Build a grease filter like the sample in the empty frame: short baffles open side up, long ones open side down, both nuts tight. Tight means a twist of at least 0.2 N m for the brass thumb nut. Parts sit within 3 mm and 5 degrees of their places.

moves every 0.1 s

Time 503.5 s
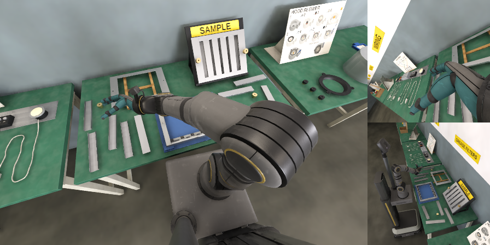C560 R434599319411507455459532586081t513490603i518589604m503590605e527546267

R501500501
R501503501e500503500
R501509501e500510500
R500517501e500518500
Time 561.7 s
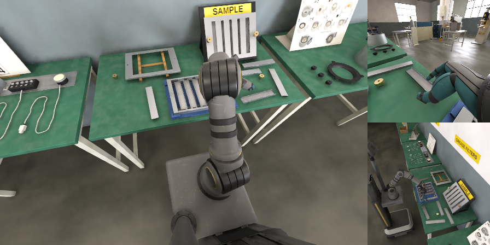C560 R585634380553570548566501425023t513514605i513564605m506536562e522561311

R535500497499521500500e509520524
R535501498499521500500e513522525
R535503498499521501500e517525525
R534507498499520501500e521528525
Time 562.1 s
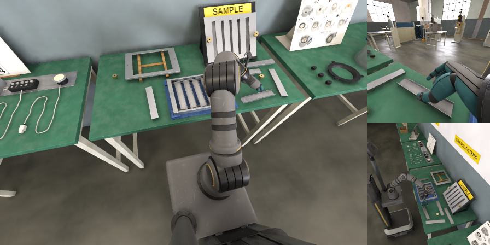C560 R598634378564571531543500410023t513514605i513564605m506536562e527569320

R529511498499517500500e524526521
R520515499499511500500e521520515
R511514499
R504508500500502500500
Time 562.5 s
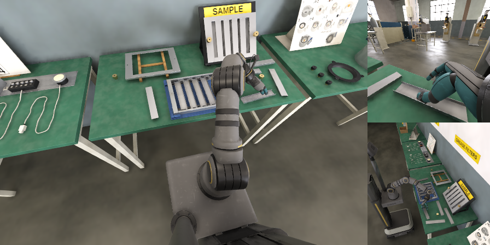C560 R605639377567571521531499405023t513514605i513564605m506536562e534577327

R501503500
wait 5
R500499500
hold
hold
hold
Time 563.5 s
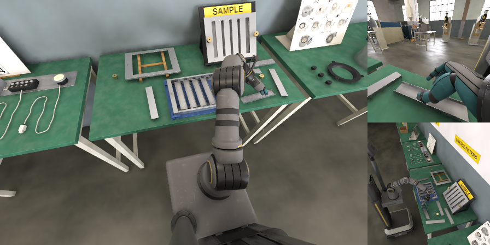C560 R605640378567571521531499405023t513514605i513564605m506536562e534577327

R498507500t500496500i500505500
R497514500501500499500
R496520500i500504500e504505503
R497521500
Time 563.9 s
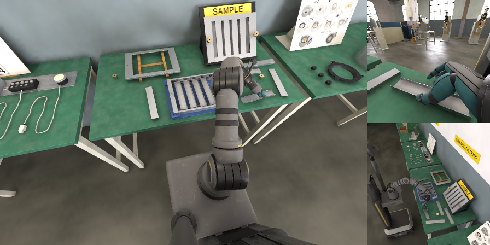C560 R604645378568570522531500405029t512511605i513568605m506536562e534578328

R499518500
R500514500
hold
R500503500
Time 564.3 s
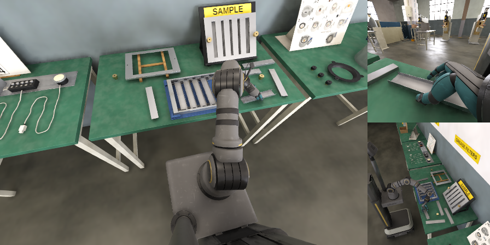C560 R604650378568570522531500405029t512510605i513568605m506536562e535581329

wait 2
Rt500506500i500495500
hold
Ri500495500
Rt500505500i500495500
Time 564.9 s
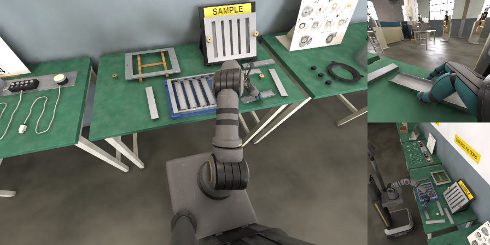C560 R604650378568570522531500405022t513515605i513564605m506536562e535581329

Rt500504500i500495500
Rt500499500i500498500
Rt500504499i500496499
Rt501509498i501492498m500500498
Rt501513497i501488497m500500497
hold
R500494500t501513498i502488498m500500497
R500483500t501512498i502488498m500500497
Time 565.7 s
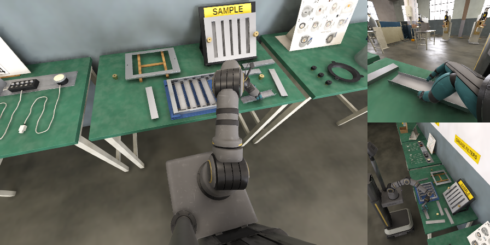C560 R604649378568570522531500405019t513517604i512561605m506536559e535581329

R498472500500497500500
R494465501500493500500m500500497
R487467501501487500500
R481475502501483500500
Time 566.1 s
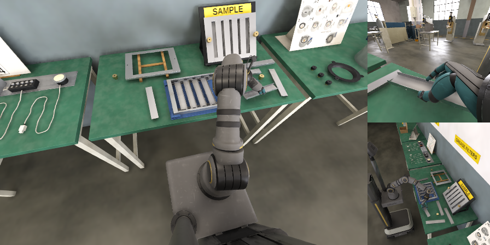C560 R601638378566570527538500408019t513518604i513561605m506536555e533572324

R476484503500480500500m500501498
R473491504500479500500
R472496504500478500500
R471498504500478500500
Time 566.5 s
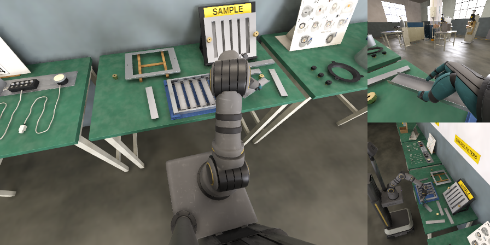C560 R593634380558570542558501419019t513518604i513561605m506537554e529563315

R471499505500478500500
R471500505501478500500
R472500505501478500500
R472500504501478500500
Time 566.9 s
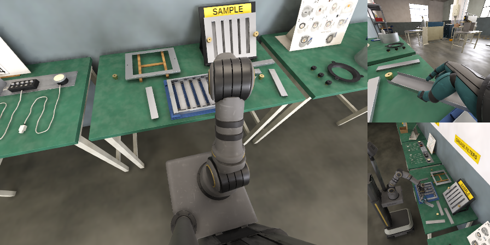C560 R581634382542569559581501441019t513518604i513561605m506537554e526557307

R472499505500478500500
R472500505500478500500
R473500505500478500500
R472500505501478500500
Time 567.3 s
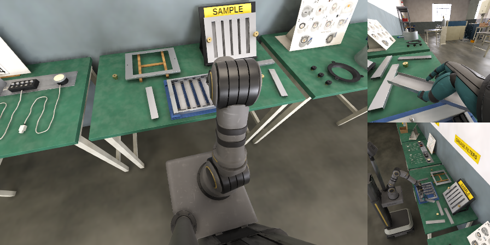C560 R570634384524569568594501466019t513518604i513561605m506537554e526553300

R473500505501479500500
R472500506501478500500
R473501506500478500500
R473504506500478500500
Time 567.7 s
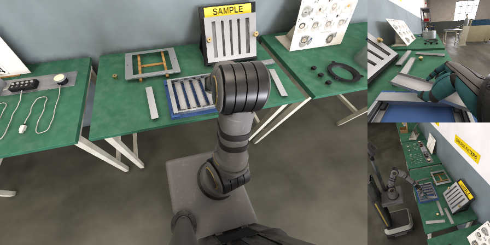C560 R559634387504568573600501494019t513518604i513561605m506537554e526550295

R474508506501479500500
R477513506501480500500
R482517504500484500500
R488520502
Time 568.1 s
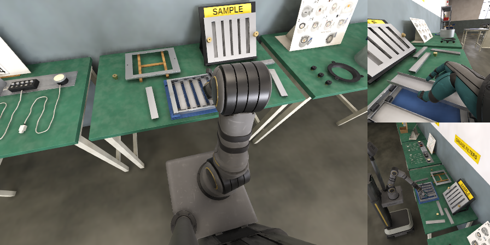C560 R549638389486568572598500519019t513518604i513561605m506537554e526551296

R494517501
hold
hold
hold
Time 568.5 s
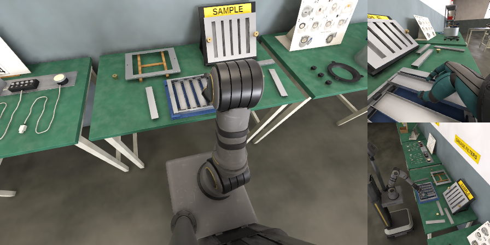C560 R548643389484568571598500521019t513518604i513561605m506537554e525552298

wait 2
R500502501
R501504501501501501500
R501506500
R501507499
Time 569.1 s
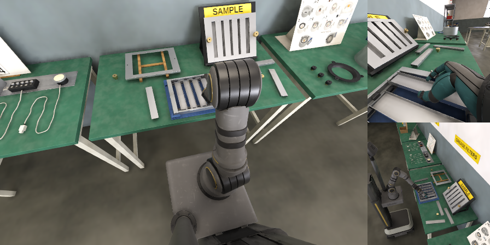C560 R548644389484567572598501520019t513518604i513561605m506537554e525553300

R500506498
R501505498499501500500
R500505499497500500500
R500505501496500499500
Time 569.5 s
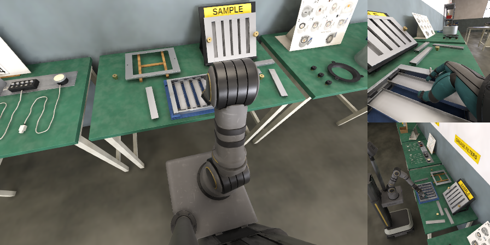C560 R548646388485569571598501520019t513518604i513561605m506537554e524553301

R500504501
hold
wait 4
R502501500
hold
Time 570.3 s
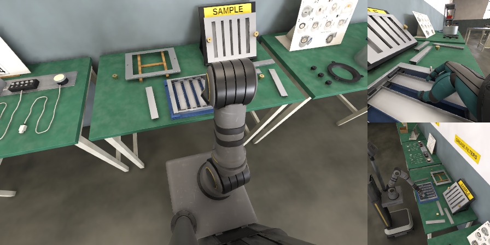C560 R548647388485570570598501520019t513517604i513561605m506537554e524554302

hold
hold
Rt501506499i500494499
Rt499500500i500501500
Rt500499500
Rt500499500i500502500
R501500501t500499500i500503500
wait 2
Ri500504500
R501495501
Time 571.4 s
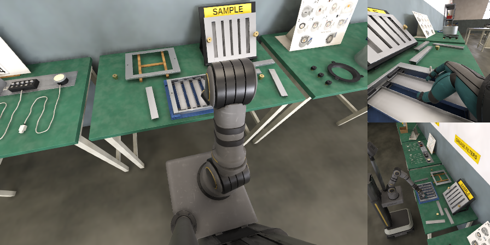C560 R548647388485570570598501520022t513514605i514561605m506537554e524554302

R500485501i500505500
R494473499
R483465496501499500500i500501500m500500502
R469469492i499499500m500500505
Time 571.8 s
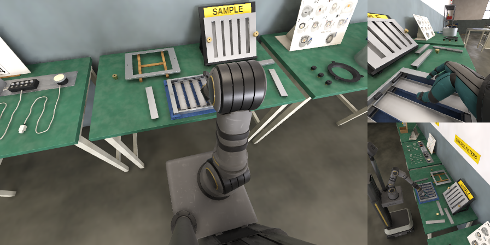C560 R546639388485570570598501520025t513514605i514565605m506537554e525551295

R456480488501499501500m500499506
R446491486501499501500m500499506
R442497486
R441500485501499500500m500500503
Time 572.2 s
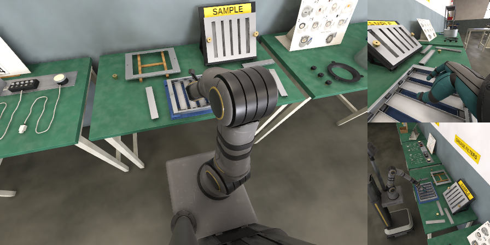C560 R528634383484569571598501521024t513514605i513564605m506536561e524548289

R441501485501499500500
R441500485501498500500
R442500485501498500500
R442500485
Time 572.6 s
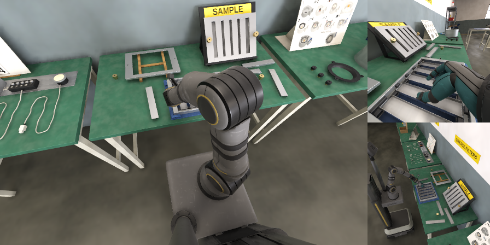C560 R506634377483568572597500523024t513514605i513564605m506536562e519550289

R442500485501499501500e476508502
R441500486502499501500
R441500485
R442501485501499500500
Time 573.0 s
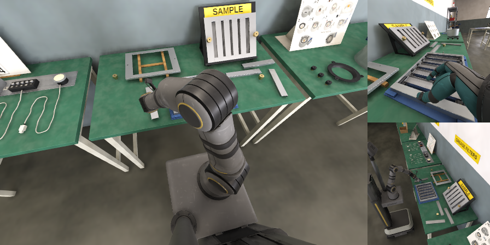C560 R484634372482566573597500524024t513514605i513564605m506536562e510553290

R444501485501499500500
R448504487501498501500
R455507489
R466512492501499501500
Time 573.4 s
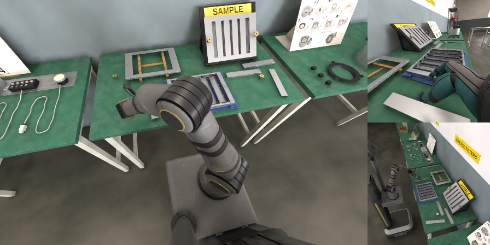C560 R464635367481565573597500525024t513514605i513564605m506536562e501558292

R479516495
R490515498
R497508499
hold
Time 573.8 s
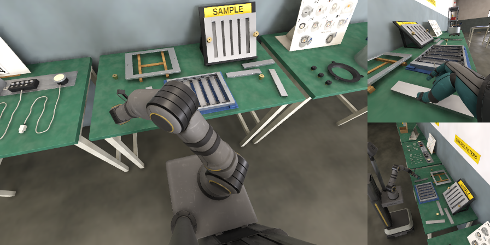C560 R458640365480565574597500525024t513514605i513564605m506536562e496562293

hold
hold
R501507503500499500500t500498500i500503500
R502514505t500496500i500504500
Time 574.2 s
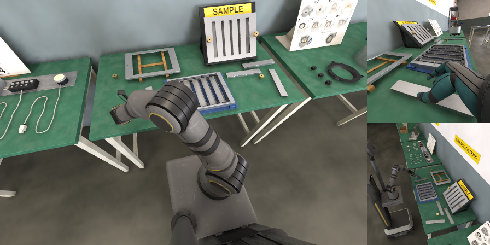C560 R458641365480565574597500526025t513513605i513565605m506536562e496562293

R502520506500499499500i500504500
R502521504500499499500
R502518502
R502513501
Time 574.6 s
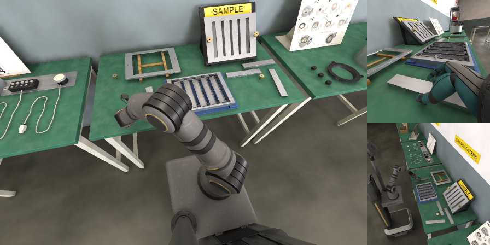C560 R459649367480565573596499527029t513511605i513568605m506536562e493566295

R501507501
hold
R501500500
hold
hold
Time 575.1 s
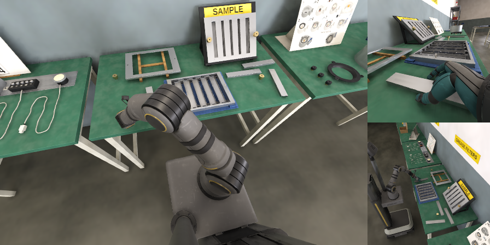C560 R459650367480565573596499527029t513510605i513568605m506536562e492567296

Rt500504500i500497500
Rt500506500i500495500
Ri500495500
Rt500505500i500495500
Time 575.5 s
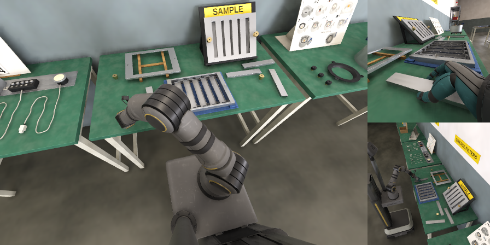C560 R459650366480565573596499527022t513515605i513564605m506536562e492567296

Rt500504500i500495500
Rt500504500i500498500
Rt500503499i500497499
Rt500508498i501492498m500500498
Rt501512497i502487497m500500497
hold
R501498501t501512498m500500497
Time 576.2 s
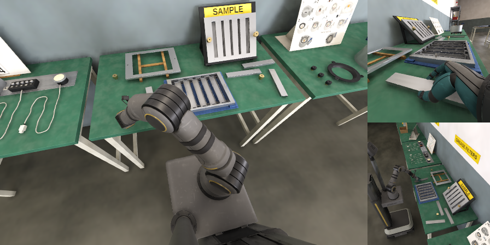C560 R459650366480565573596499527019t513518604i513561605m506536560e492567296

R501489501m500500497
R502477501
R509464502m500500497
R519459505
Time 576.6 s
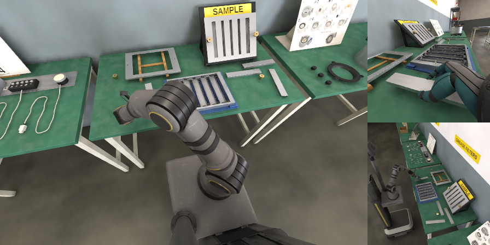C560 R460641367479565573596500527019t513518604i513561605m506536556e495563294

R535466510501502501500
R548479514i501488498m500500498
R557491516502503500500
R560496517
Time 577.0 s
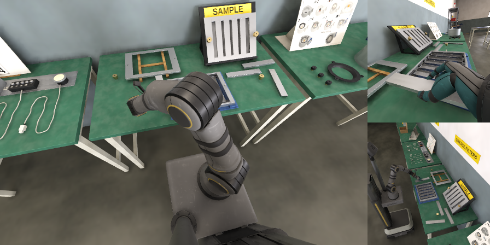C560 R478634372481563575597500525019t513518604i513561605m506536554e506555292

R560500516501503500500m500501499
R557501516501503500500
R550505514
R542509511501502500500
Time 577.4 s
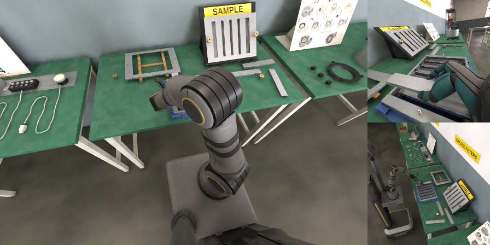C560 R497635378483562576597499522019t513518604i513561605m506537553e513552291

R529514507
R516515504
R507511502
R503505501
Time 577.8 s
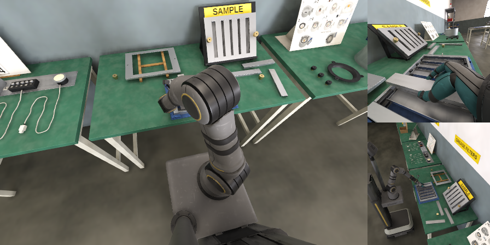C560 R503639379483562577598499522019t513518604i513561605m506537553e513553293

hold
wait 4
R500499501
Rt502512498m500501499
hold
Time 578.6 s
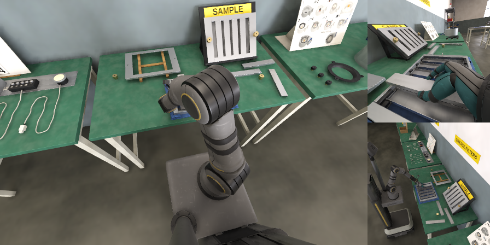C560 R503639379484562577598499521019t513518604i513561605m506538553e513553294

R500500500
hold
hold
R500505500
R501510499500501501500
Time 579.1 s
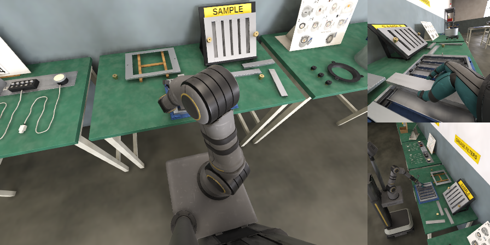C560 R503640379484562577598499521020t513518605i513561605m506538552e513553294

R501510498
R501507497
R501506498498500499500e495502500
R500507500
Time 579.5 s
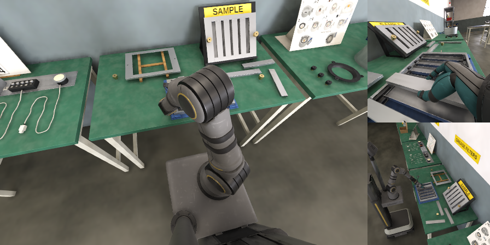C560 R503643378484562577598500521020t514518605i513561605m506538552e511554295

R500507501497500499500
R501506501
R501504501
hold
